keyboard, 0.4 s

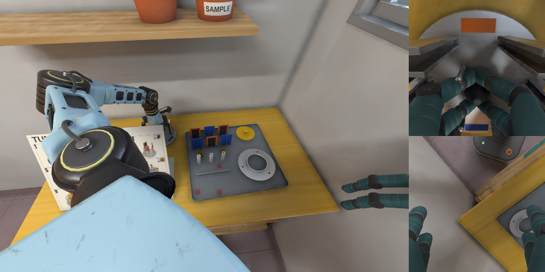R 330 307 74, 0 100 0, -85 0 53, 112, tips 19 -66 131, 19 66 131, -19 66 131, -19 -66 131. L -235 619 549, 0 100 0, 53 0 -85, 0, tips 20 3 130, 19 -6 130, -19 -7 130, -19 7 131. Base. Head 49 50. Camera 1468, 0 77 64, 100 0 0

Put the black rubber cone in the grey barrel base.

L> z23 thumb 0 25 5 index 0 -27 8 middle 0 -25 7 ring 0 26 7
